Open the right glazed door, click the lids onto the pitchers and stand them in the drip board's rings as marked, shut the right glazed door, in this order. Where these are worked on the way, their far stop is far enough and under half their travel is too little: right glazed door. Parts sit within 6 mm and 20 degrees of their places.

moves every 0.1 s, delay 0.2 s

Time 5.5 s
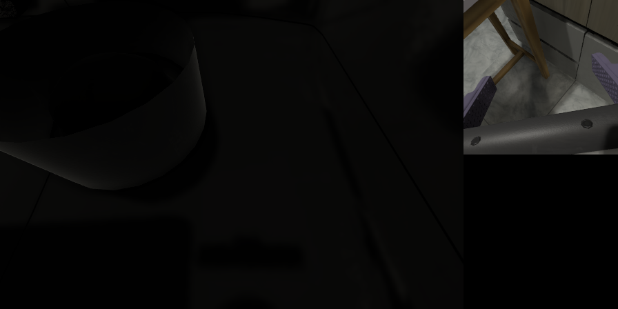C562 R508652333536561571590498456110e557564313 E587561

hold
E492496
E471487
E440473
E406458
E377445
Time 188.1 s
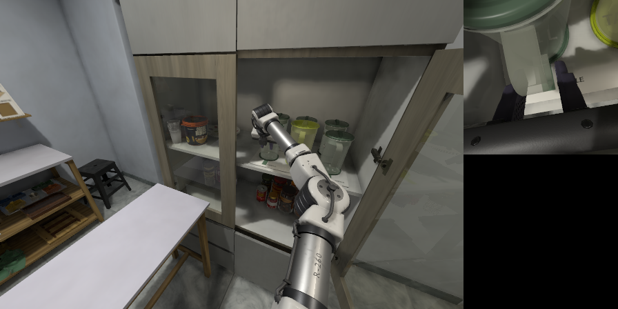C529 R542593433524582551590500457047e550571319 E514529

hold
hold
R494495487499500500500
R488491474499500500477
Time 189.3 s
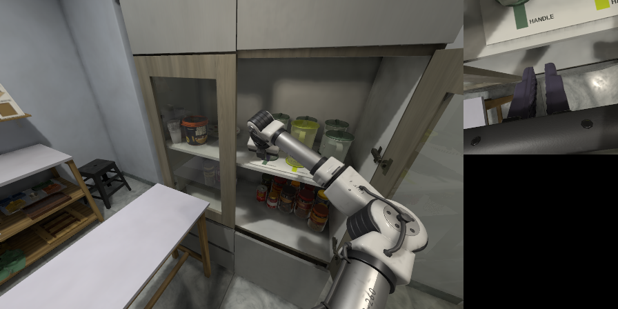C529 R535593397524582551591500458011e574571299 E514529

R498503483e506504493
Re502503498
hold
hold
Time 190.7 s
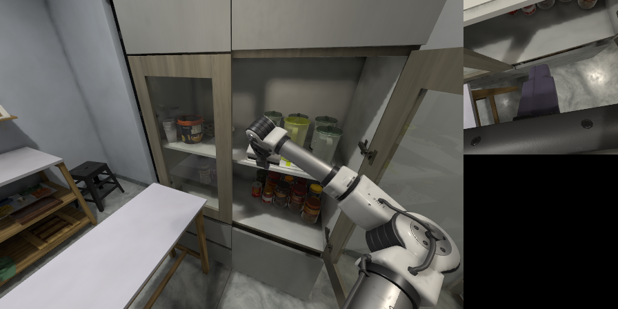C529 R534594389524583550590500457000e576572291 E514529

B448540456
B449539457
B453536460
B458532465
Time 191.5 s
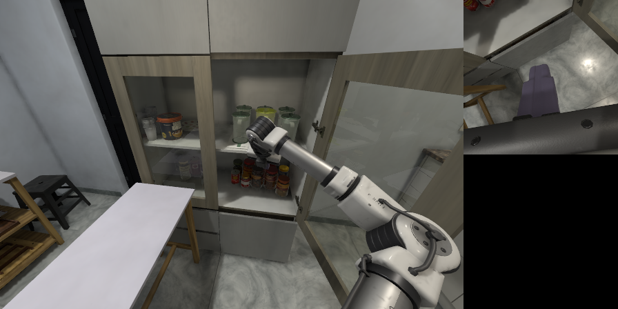C529 R534593389524583551590500457000e577572294 E514529

hold
hold
hold
hold
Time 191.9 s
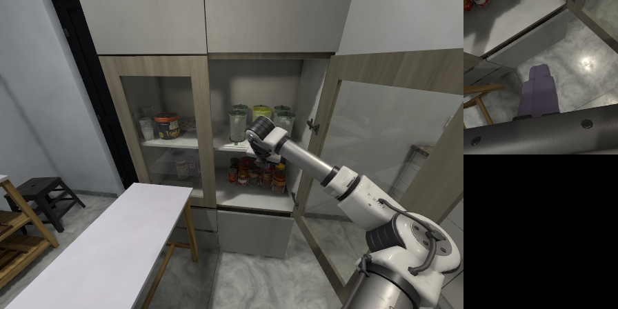C529 R534594389524583550590500457000e577572295 E514529

hold
hold
R509500488500497500500
R519499475501493500500
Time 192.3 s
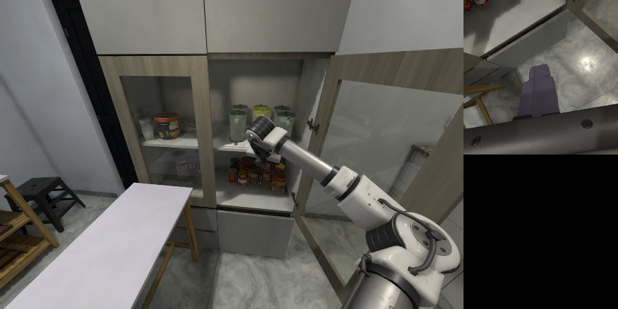C529 R534594389524583550590500457000e577572295 E514529

R529498465501490500500
R532497460501488499500
R533496457501488499500
R534495457501488500500
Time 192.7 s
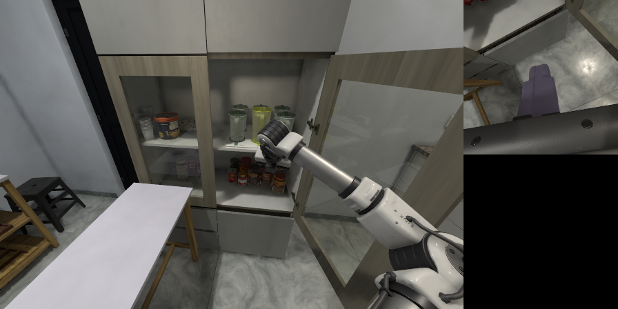C529 R544593375518582554595500469000e587577278 E514529

R534495457501489500500
R534495458501489500500
R534495458501490500500
R535495458501490500500
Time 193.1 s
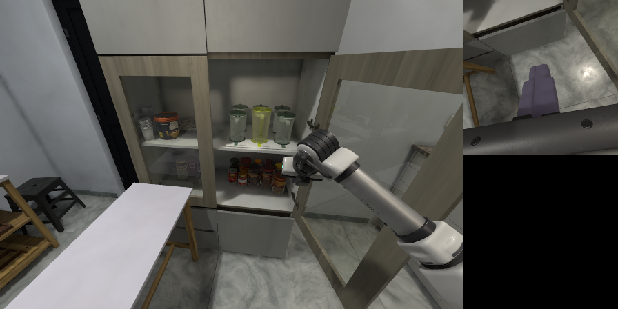C529 R557591360510581558599500483000e595585254 E514529

R535495458501490500500e499524455
R536496458501491500500e496523459
R537497459501491500500e494522461
R537497460501491500500
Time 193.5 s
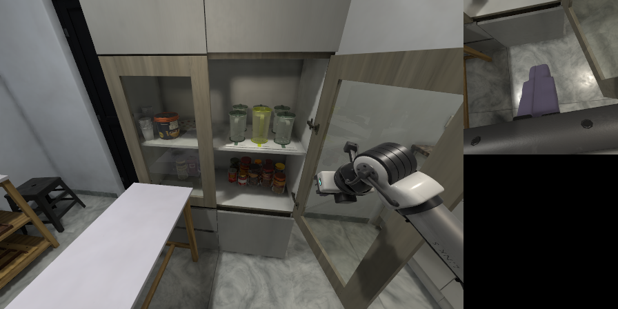C529 R571589342501580560600500498000e595595234 E514529

R538497461501491500500
R539498461501492500500
R540499463502492500500
R542499466502492500500
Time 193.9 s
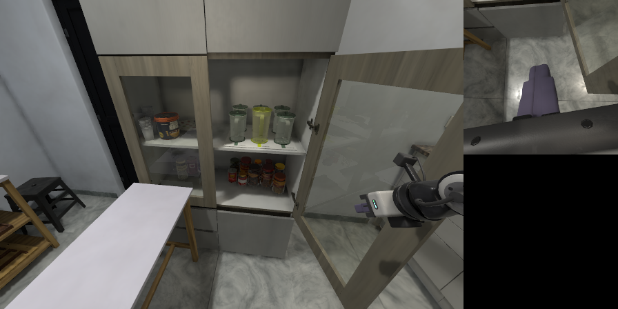C529 R588587325493578562599500511000e591602220 E514529

R545500469502492501500
R547501474502491501500
R549503482502490501500e501489496
R550503491503490500500e505482504
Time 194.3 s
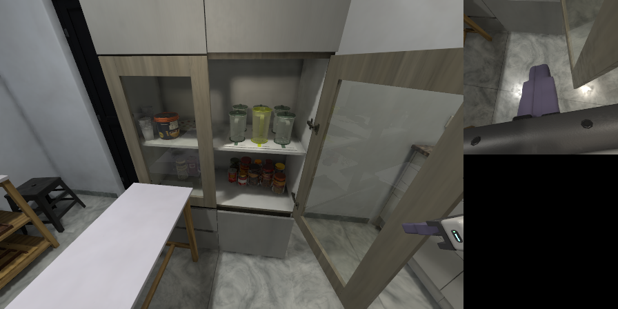C529 R606587311485576563597500523000e589605215 E514529

R549502506503490500500
R545501522503490501500
R533501538503490501500
R520499546503491500500
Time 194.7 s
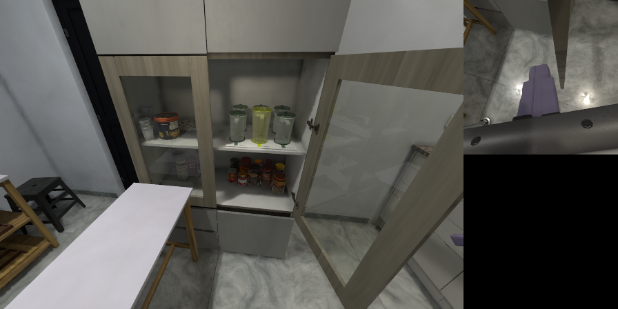C529 R629588312473573563592501539000e593597223 E514529

R506498542502493500500
R497498533501496500500
R495499519
hold
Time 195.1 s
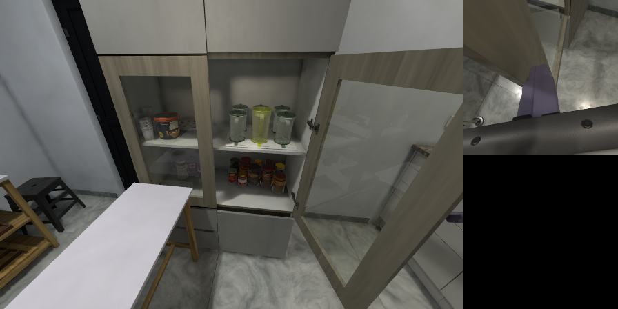C529 R633587328465570562587501549000e595591239 E514529

hold
hold
hold
hold
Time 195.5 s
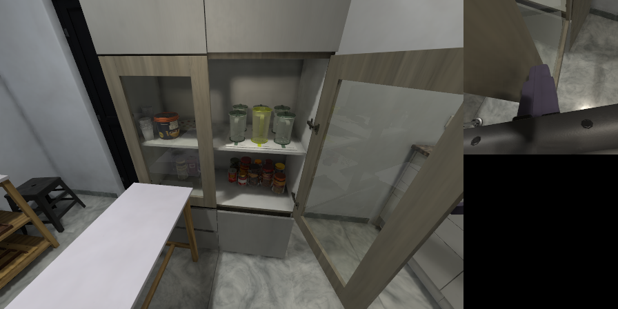C529 R633587329465570562587500549000e595591240 E514529

R500500501
hold
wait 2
R489500499
R477500498
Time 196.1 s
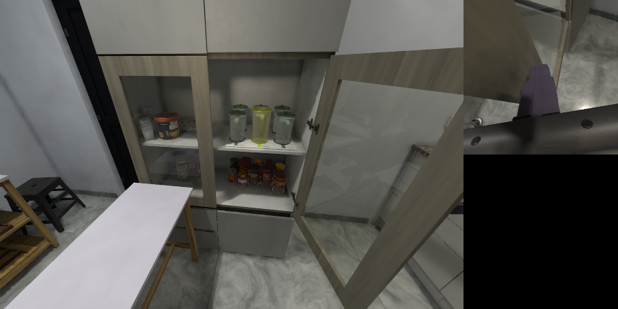C529 R633587330465570562587500549000e595591240 E514529

R471499497
R469499497
R468499497
R466500498501500501500
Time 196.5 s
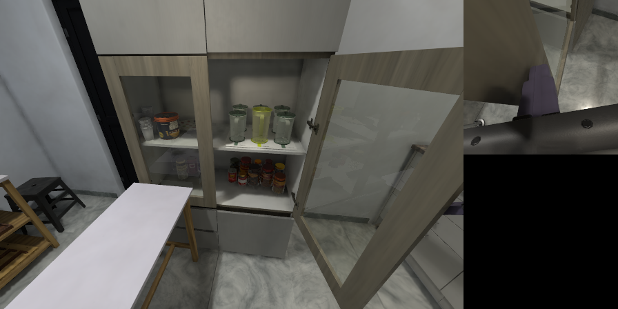C529 R622587329466570562587500549000e595596234 E514529

R464500498
R461500499502500501500
R456500501
R453500503501499501500
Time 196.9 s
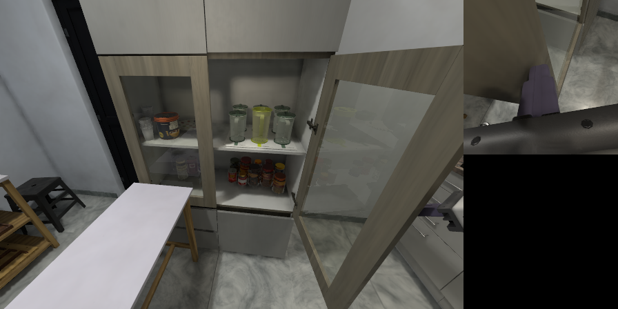C529 R607587328465569563588500548000e593603228 E514529

R451500505501499502500
R451500507502500502500
R451500509
R451499511502500501500
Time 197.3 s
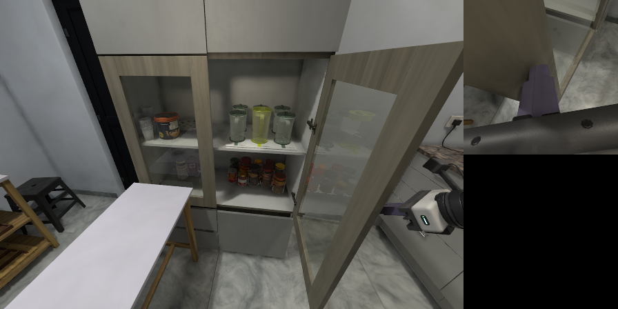C529 R584587330464567565588500548000e592608226 E514529

R451499513502500501500
R452500515502500501500
R453500517
R453500519501500501500
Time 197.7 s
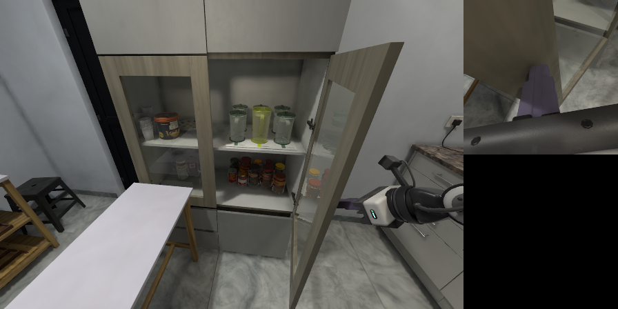C529 R566587335464565567588500548000e592609229 E514529

R454500522502500501500
R455500524502500501500
R457500525502500502500
R458499527
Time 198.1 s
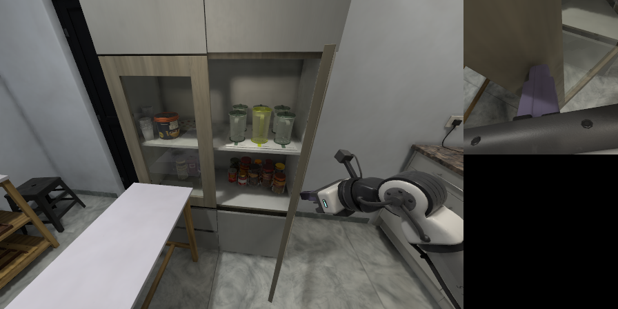C529 R544587345463563568588500548000e593606238 E514529

R458499529502500501500e501490538
R459499530502501501500
R461500532502501501500
R462500534502500501500
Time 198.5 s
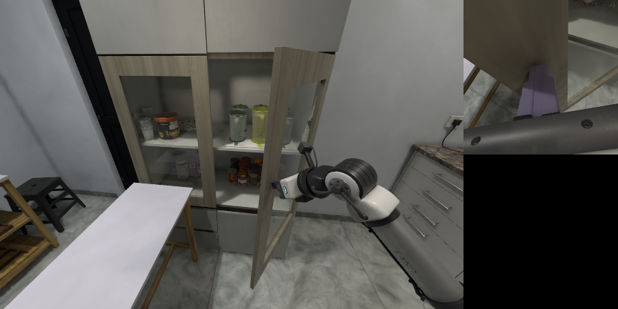C529 R526587357463561570588500547000e594601253 E514529

R464500535502500501500
R465500536502500501500
R467500538502501501500
R469499540502501501500
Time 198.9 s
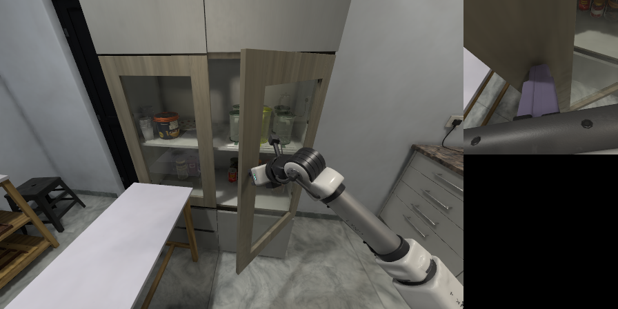C529 R513587370462559571588500547000e590595271 E514529

R471500541502500501500
R472500542502500501500
R474500543502501501500
R476500544502501501500
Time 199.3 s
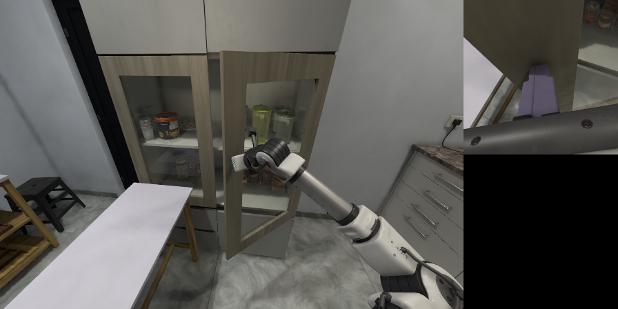C529 R500587387461557572588500547000e583591289 E514529

R478500545503500501500
R481500546
R483500545502501501500
R486500543
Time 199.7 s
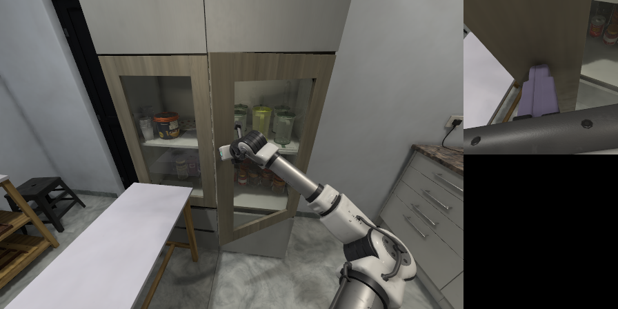C529 R490587406461555574588500547000e572589303 E514529

R489500540502501501500
R491500539
R492500536502501500500
R494500534
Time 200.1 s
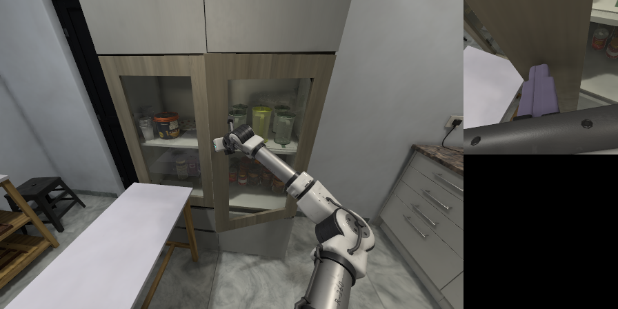C529 R483587425461552576589500546000e561588314 E514529

R496500532502500501500
R497501530
R498501527
R499500525501501500500
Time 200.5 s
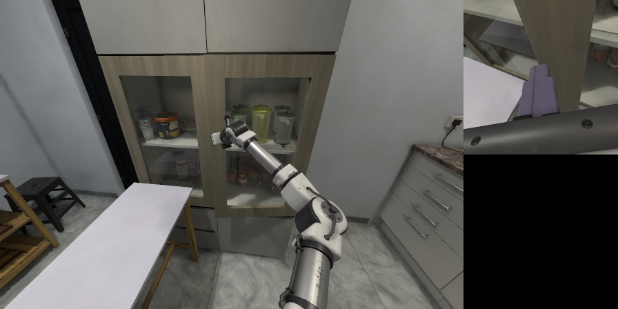C529 R481587436460551577589500546000e551586320 E514529

R500500524
R500500523
R499500521501500501500
R499500519
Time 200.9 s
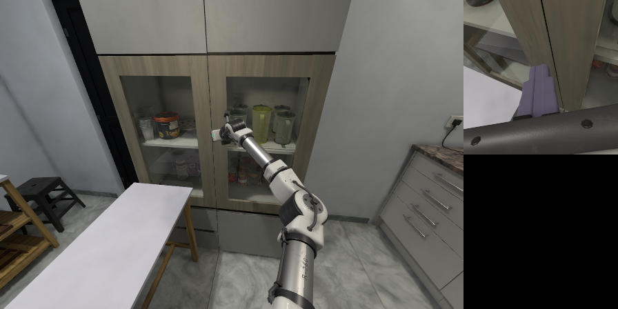C529 R480587448461550577589500545000e542585325 E514529

R500501518
R500500517501501500500
R500500516
R500500516
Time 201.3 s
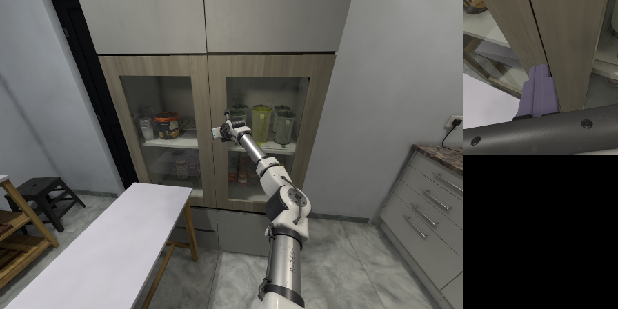C529 R480587455460549578589500545000e534584328 E514529

R500501516501500500500
R500500515
R500500509
hold
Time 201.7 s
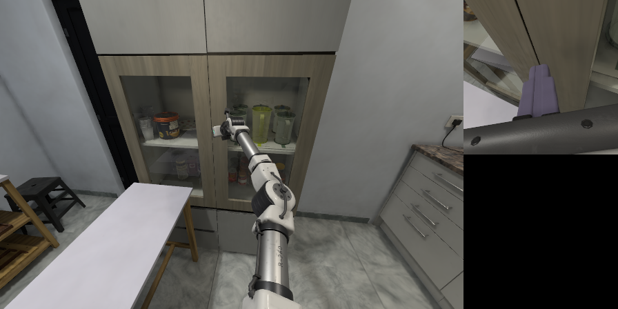C529 R480587462460548578589500545000e525581330 E514529

hold
hold
hold
R499499489500500500510
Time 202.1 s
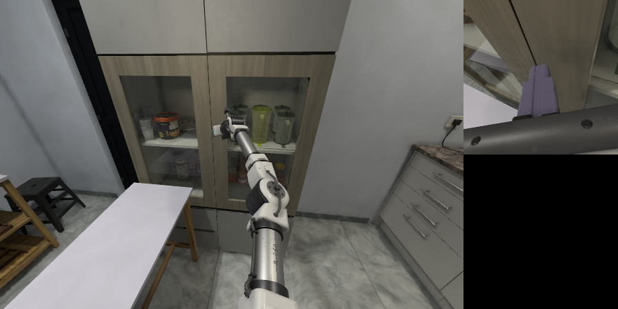C529 R480587462461548578589500545000e523581331 E514529

R497499477500500500522
R497499468
R495499465500500500540
R494500463500500500540
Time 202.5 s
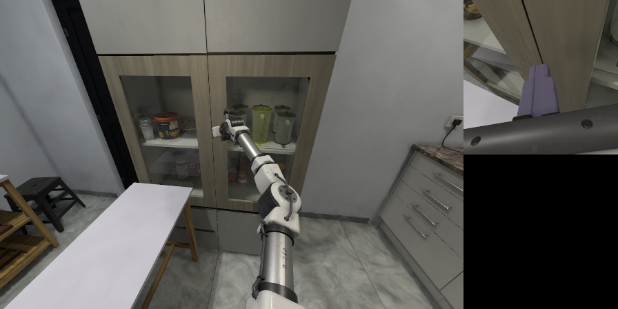C529 R478586452461548579589500545015e535584328 E514529

R494501463500500500540e531510486
R495500466500500501534
R496500473
R498500484499499500500
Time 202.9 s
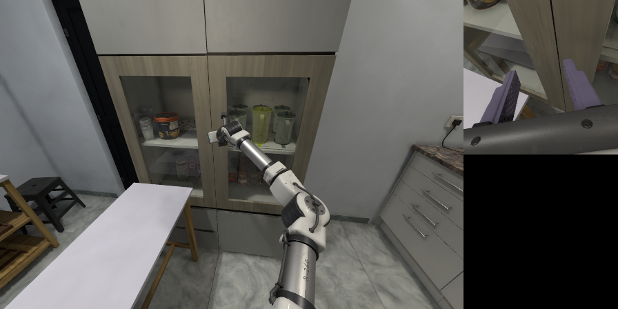C529 R476587439461547579590500544065e548587322 E514529

R499500494
hold
hold
hold
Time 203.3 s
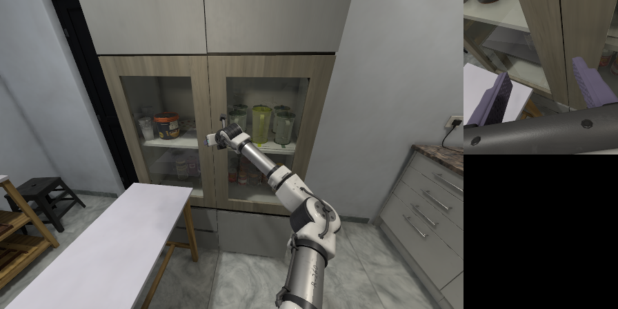C529 R476587435460548578589500545070e551588320 E514529

hold
hold
hold
hold
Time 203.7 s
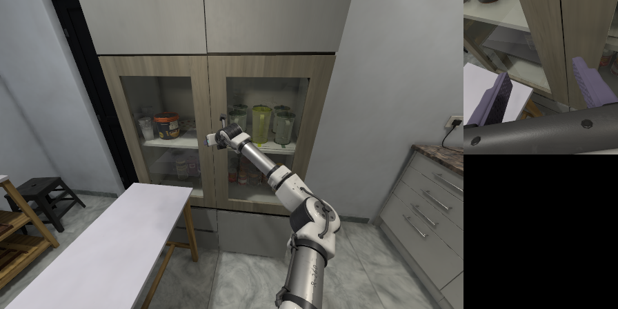C529 R476587435460548578589500545070e551588320 E514529

hold
hold
hold
hold
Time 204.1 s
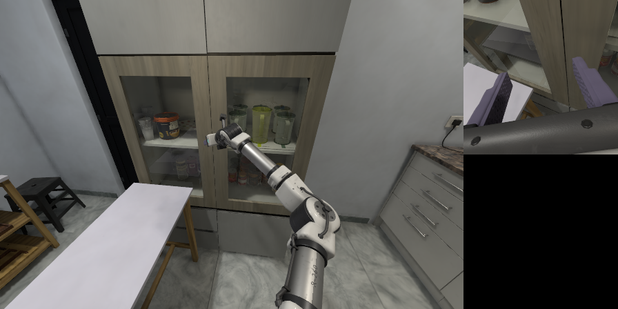C529 R476587435460548578589500545070e551588320 E514529

done
